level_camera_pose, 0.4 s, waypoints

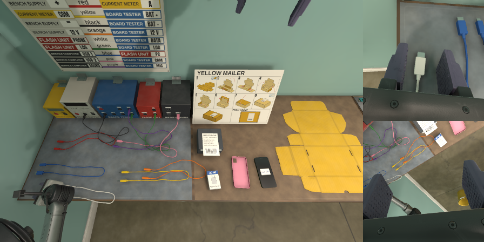R 172 180 355, 0 100 0, 90 0 -43, 94. L -608 774 76, -84 53 14, 16 0 99, 40. Base. Camera 823, 0 88 48, 100 0 0
R543545339500600500590500457094 L348693269416553514516500599040 B500500500

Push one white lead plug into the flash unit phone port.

L348700270416553514516500599026
